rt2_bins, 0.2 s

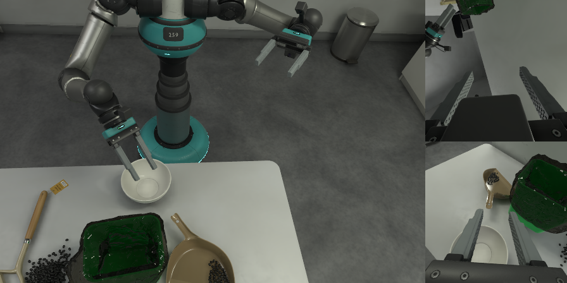R 544 -87 195, 65 47 -60, 61 -79 4, 44. L 373 250 403, 78 -62 -7, 62 77 13, 80. Camera 993 -19 932, -58 13 -80, 10 99 9

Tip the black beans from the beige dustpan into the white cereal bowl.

0 145 147 102 121 142 123 115 128 128 128 128 128 128 0
